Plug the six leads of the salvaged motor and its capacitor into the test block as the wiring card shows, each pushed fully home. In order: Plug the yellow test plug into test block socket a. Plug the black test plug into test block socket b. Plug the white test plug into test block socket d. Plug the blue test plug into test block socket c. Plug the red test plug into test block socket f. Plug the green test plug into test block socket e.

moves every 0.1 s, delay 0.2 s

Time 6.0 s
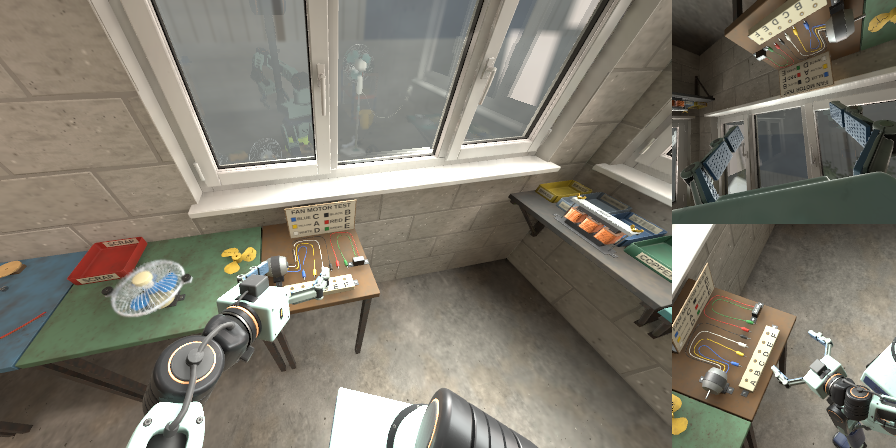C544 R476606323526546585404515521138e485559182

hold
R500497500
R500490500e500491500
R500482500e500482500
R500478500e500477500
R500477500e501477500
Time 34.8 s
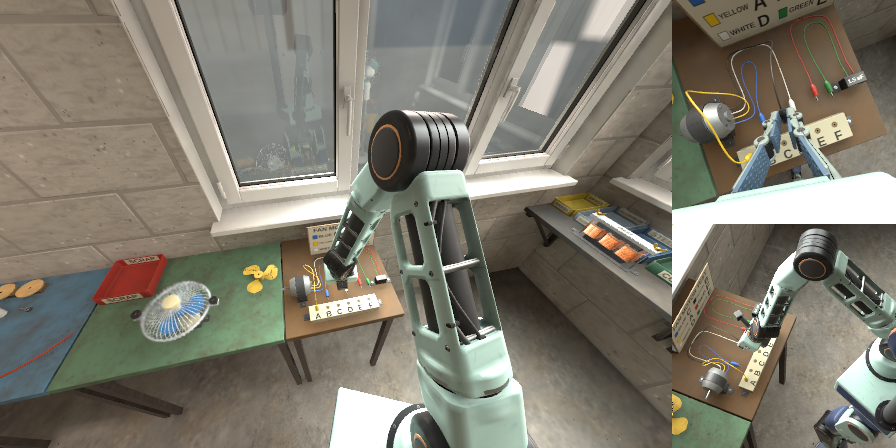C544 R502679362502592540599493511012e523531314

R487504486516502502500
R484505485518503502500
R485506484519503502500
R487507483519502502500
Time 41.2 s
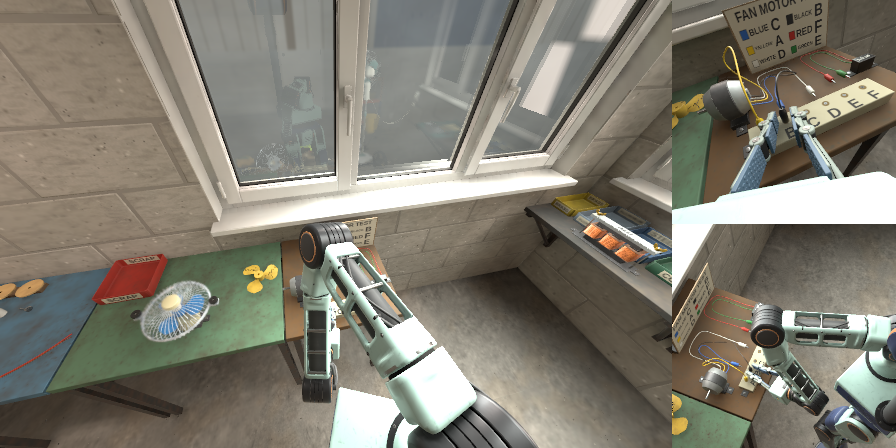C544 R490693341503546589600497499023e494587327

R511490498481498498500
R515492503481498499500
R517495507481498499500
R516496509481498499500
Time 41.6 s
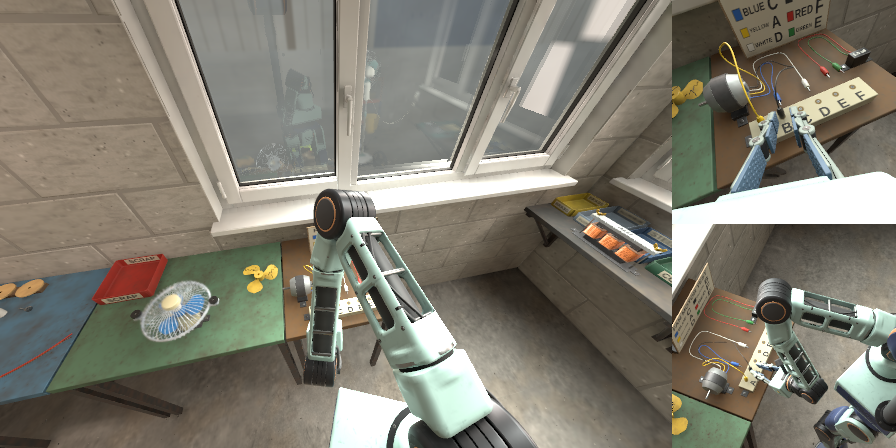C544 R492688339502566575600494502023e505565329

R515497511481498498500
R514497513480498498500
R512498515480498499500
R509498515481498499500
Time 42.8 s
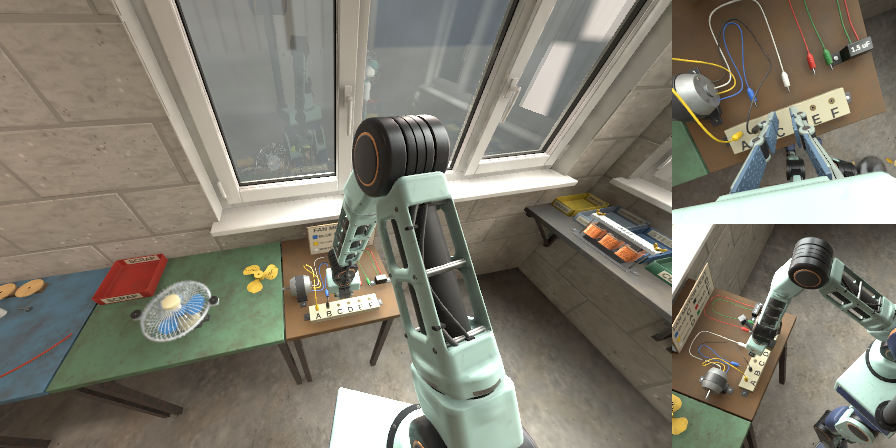C544 R505684352504598522599493513023e518532314

R505504512485498500500
R504506515483498500500
R504508517482498499500
R504511517481498499500
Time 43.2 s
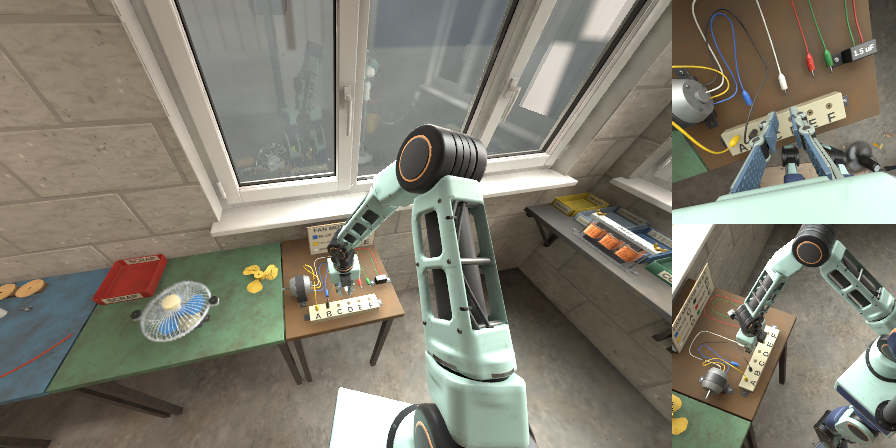C544 R506686357505600504599494516023e538541323

R503512516481497499500e510554521
R503511515483497499500e504555518
R502511513485498499500e498553514
R501511511489499499500e495549511
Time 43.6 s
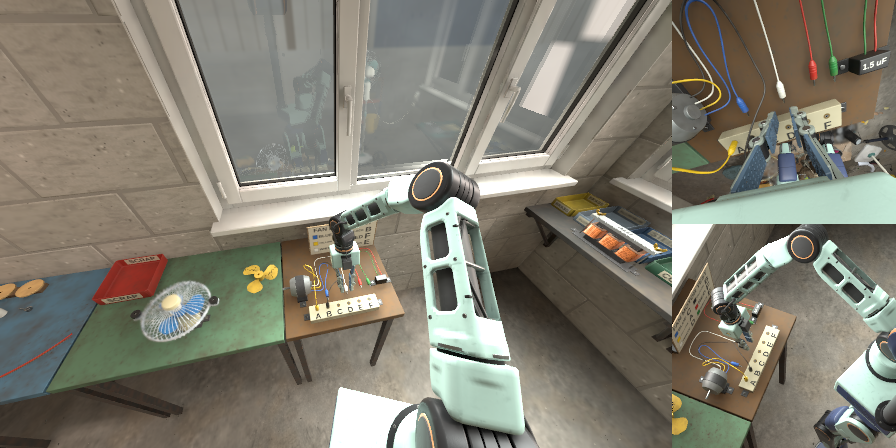C544 R507690364507597476598498520023e547562333

R500510509493499499500e493538507
R501505505497500499500e496519503
Re499504501
hold
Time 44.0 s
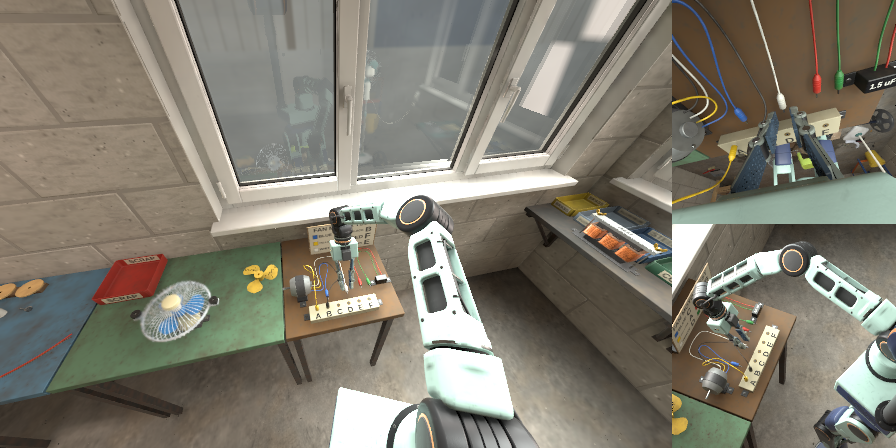C544 R508695369509590458597501523023e545583338

hold
R500503501501501500500
R500506502501502500500
R499509503
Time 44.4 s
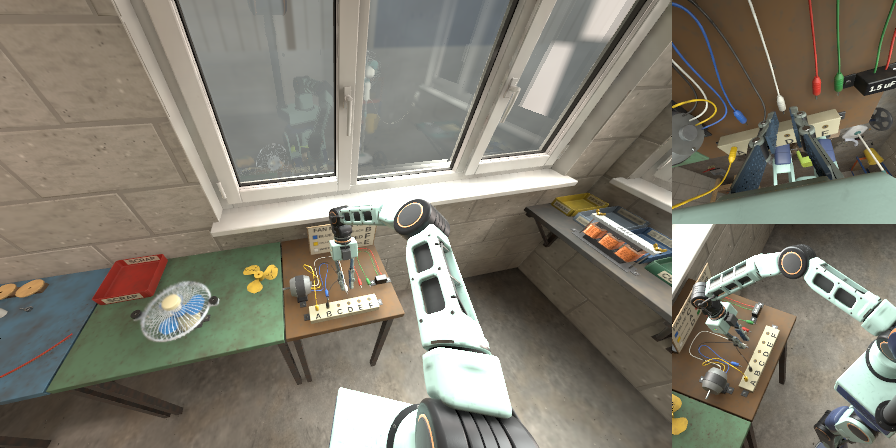C544 R508695369510590458597500522023e545585338

R499510504501501500500
R499510505
R500507505
R500504502
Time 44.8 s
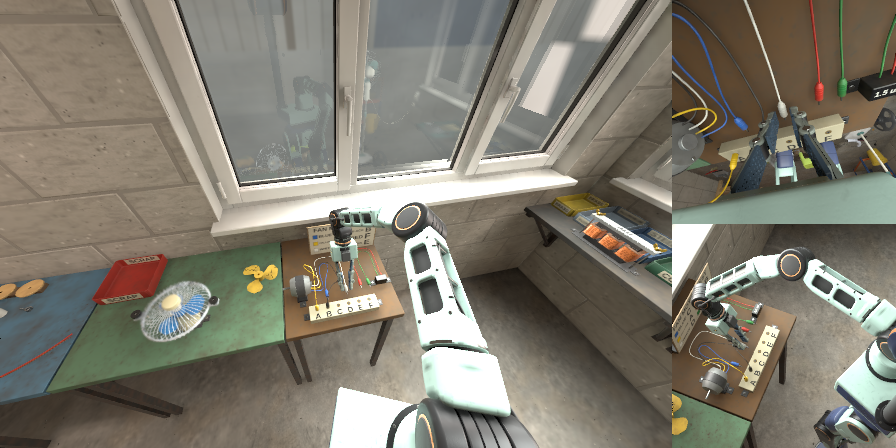C544 R508698370509591459598500520023e545587338

hold
R500501500500500500477
hold
hold
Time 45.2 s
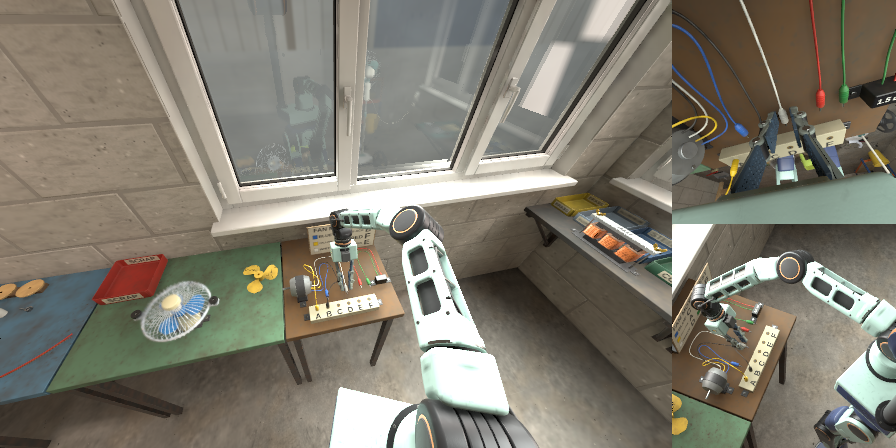C544 R507700372509591459598500520023e544589339

hold
hold
hold
hold
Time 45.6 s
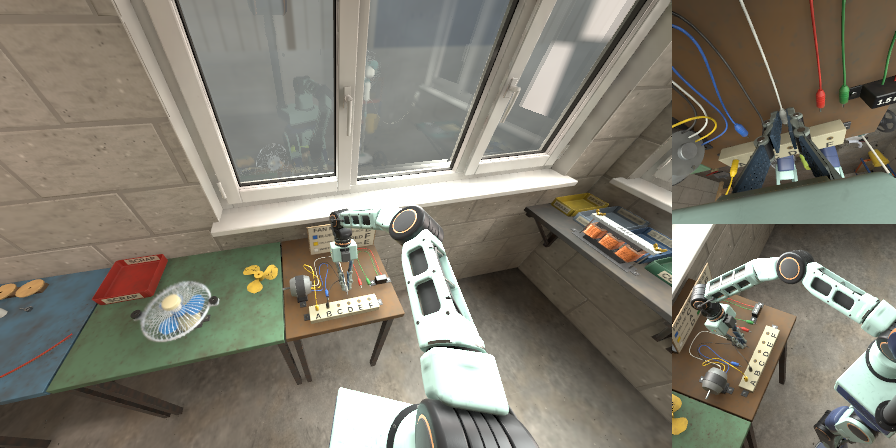C544 R507700372509591459598500520012e544590339

hold
R500491500504500501500
R500481499508499502500
R501477497513498504500
R500479496515498505500
R500481495517498505500
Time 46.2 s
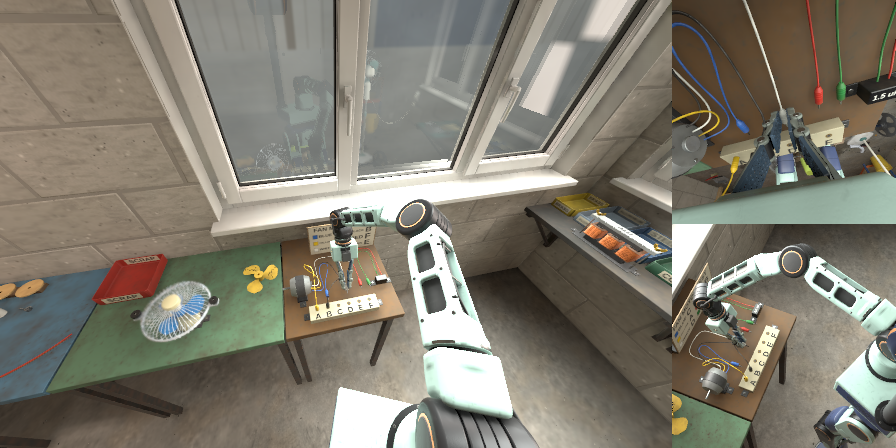C544 R507697372508593465598500521012e547582338

R501483494517498505500e516453482
R501485493517498505500
R501487494517498505500
R501490493517498504500
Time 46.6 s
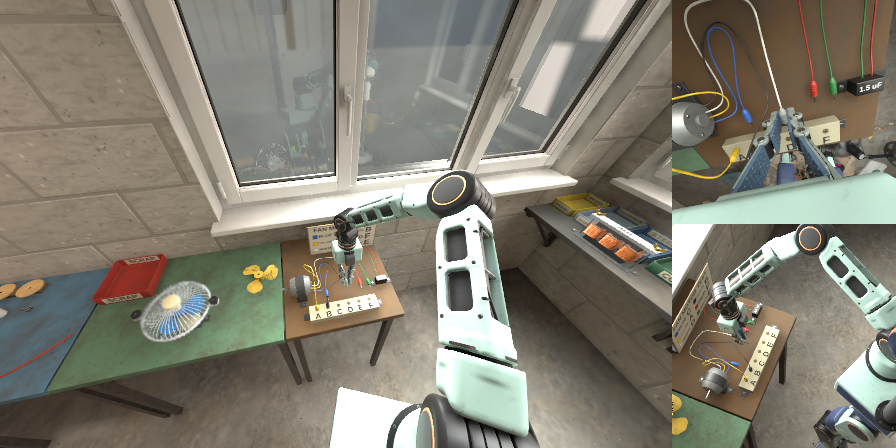C544 R508688370501599490597502524012e557561331

R500492493516498504500
R499494495513498504500
R500496496510498503500
R502498496508499502500e484486493
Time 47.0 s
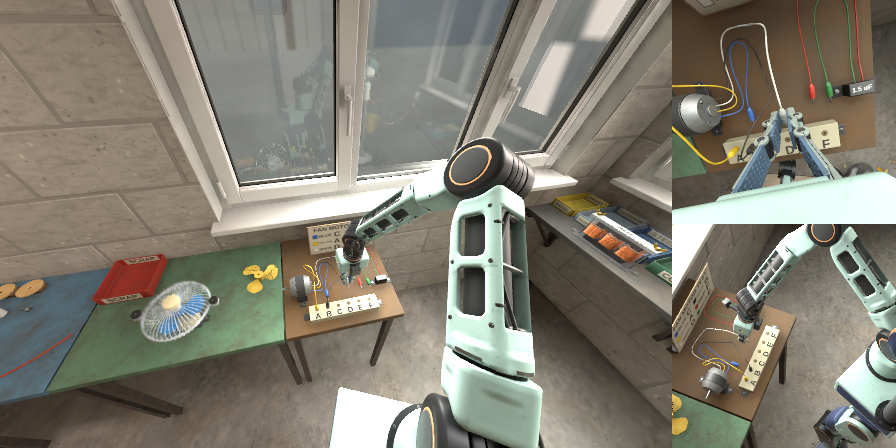C544 R508683367494599516596502528012e555544323

R501498494508499502500e497493495
R502500492509499502500
R501501492512498503500
R501499494515498505500
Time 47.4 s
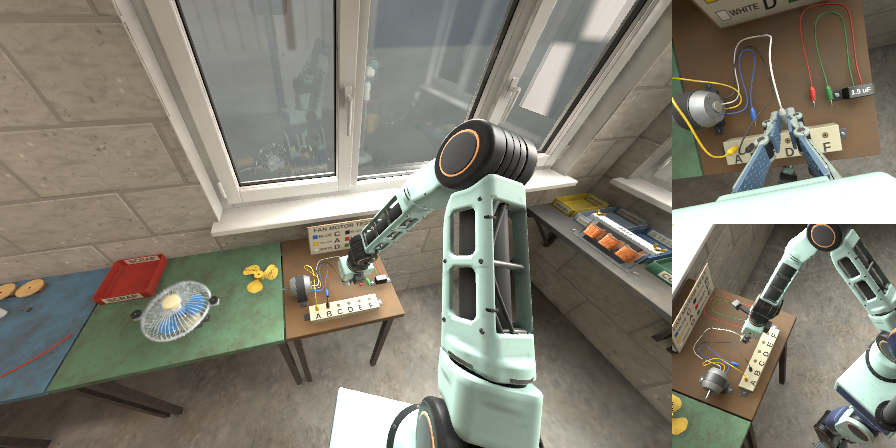C544 R509682364489595528595502530012e549537319

R501498493517498506500
R501500491519497506500
R501502489519497505500
R502504488518497505500e540557499
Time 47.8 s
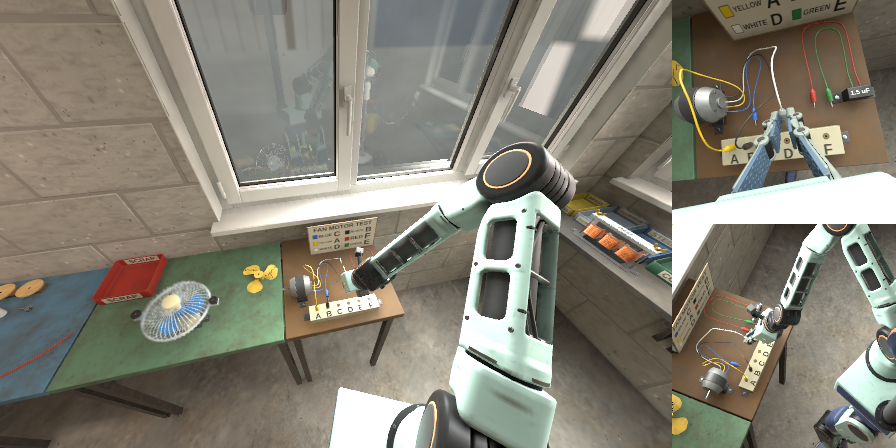C544 R509682360483587546594501533012e571548320

R502506487518498505500
R503507486518498505500
R503507485517497504500
R502507486514497504500
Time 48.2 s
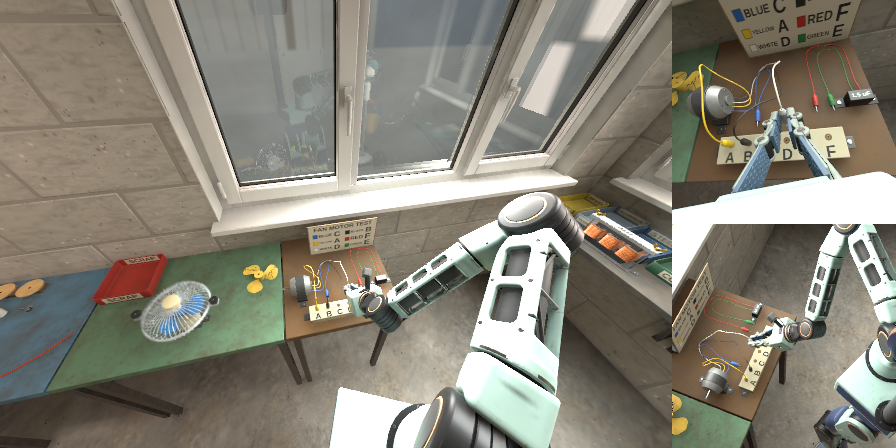C544 R510683355474569567593500536012e588571320

R502506489512498503500
R501504492508499502500
R500502496
R500501500501500500500
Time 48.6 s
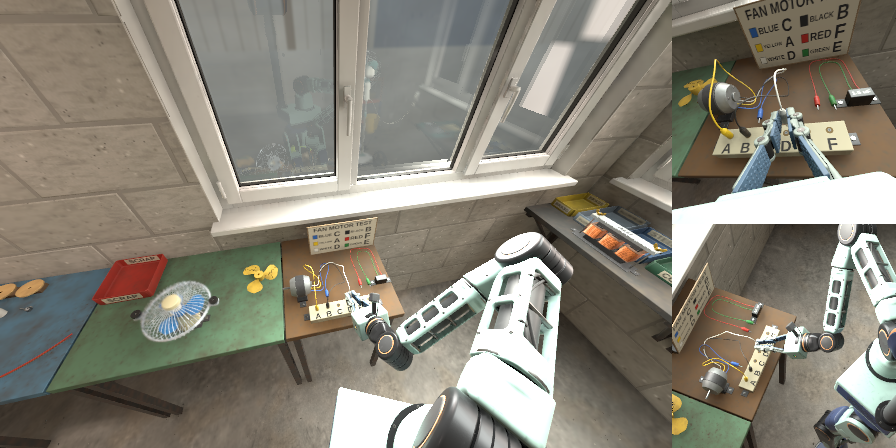C544 R511686349468551580592498539012e596592317

hold
hold
R499502498501500501500
R498504497503500502500
